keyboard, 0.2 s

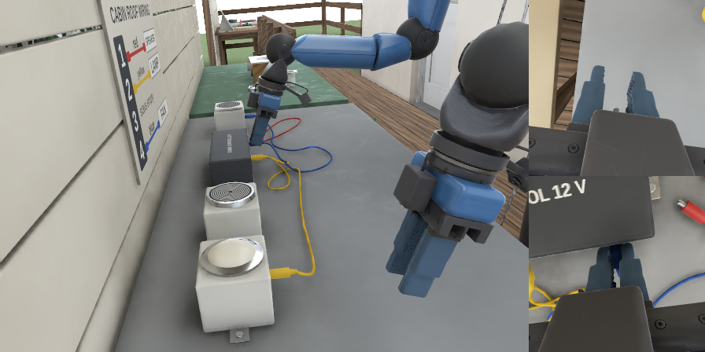R -45 330 984, -34 94 -3, -8 0 100, 11. L 133 285 362, -34 94 -3, -9 0 100, 26. Base. Camera 383, -3 40 92, 100 8 0

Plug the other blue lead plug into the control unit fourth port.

R> z15
